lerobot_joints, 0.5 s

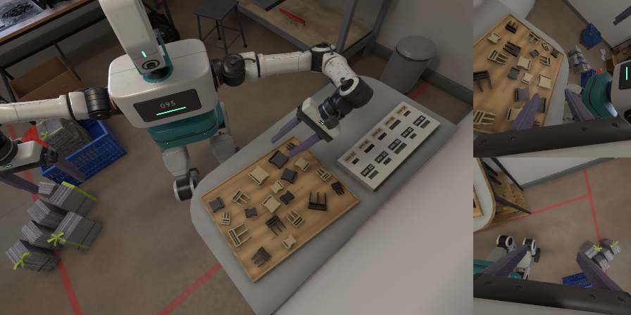R joints 154 66 -116 106 -56 115 -138, 330 -350 232, 0 0 -100, 0 -100 0, 128. L joints 67 84 -44 99 -47 101 -7, 355 328 151, -5 -66 -75, -54 -61 58, 65. Torso joints 176. Base. Camera 746 157 833, -50 2 -87, 23 97 -11
{"right_j1.pos": 153.7, "right_j2.pos": 66.0, "right_j3.pos": -115.6, "right_j4.pos": 106.3, "right_j5.pos": -56.2, "right_j6.pos": 115.0, "right_j7.pos": -137.8, "right_grip.pos": 100, "left_j1.pos": 67.1, "left_j2.pos": 84.3, "left_j3.pos": -44.2, "left_j4.pos": 99.3, "left_j5.pos": -46.5, "left_j6.pos": 100.8, "left_j7.pos": -6.9, "left_grip.pos": 51, "t1.pos": 175.6, "forward.pos": 0.0, "left.pos": 0.0, "turn_left.pos": 0.0}

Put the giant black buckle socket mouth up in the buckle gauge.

{"right_j1.pos": 153.8, "right_j2.pos": 66.3, "right_j3.pos": -116.1, "right_j4.pos": 106.8, "right_j5.pos": -56.4, "right_j6.pos": 114.6, "right_j7.pos": -137.8, "right_grip.pos": 100, "left_j1.pos": 85.5, "left_j2.pos": 74.0, "left_j3.pos": -69.1, "left_j4.pos": 99.1, "left_j5.pos": -53.8, "left_j6.pos": 107.3, "left_j7.pos": 18.3, "left_grip.pos": 51, "t1.pos": 178.7, "forward.pos": 0.0, "left.pos": 0.0, "turn_left.pos": 0.0}
